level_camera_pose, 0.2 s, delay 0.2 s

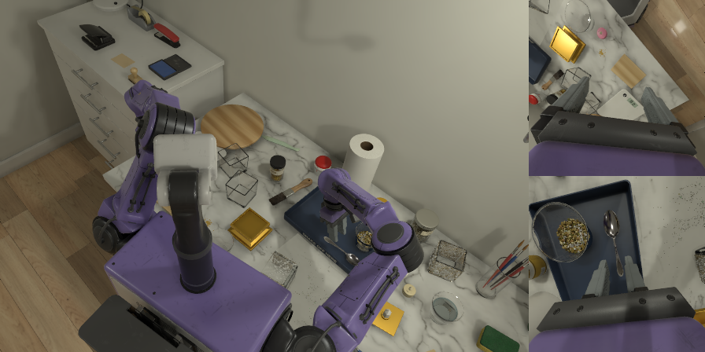R 284 1120 700, 19 96 -22, -72 -1 -69, 30. L -242 929 824, 17 98 -11, -96 19 19, 94. Base. Camera 1954, 4 77 64, 100 -5 0
R571780425519596478428499431030 L439732456517598489404519519094 B500500500

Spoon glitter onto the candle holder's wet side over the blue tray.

R571783425519596479428499431030 L463744443534592479407530479094
